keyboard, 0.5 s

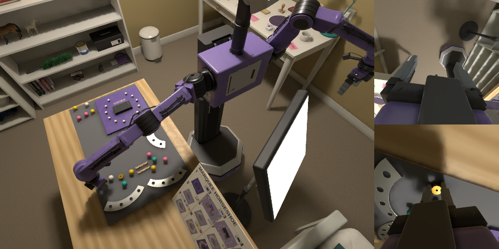R -457 1036 339, 0 100 0, -87 0 50, 23. L 751 754 713, 0 100 0, -86 0 -52, 94. Base. Camera 1060, -2 83 56, 100 3 0

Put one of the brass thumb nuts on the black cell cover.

R> d6 r67 w34 q11 x23
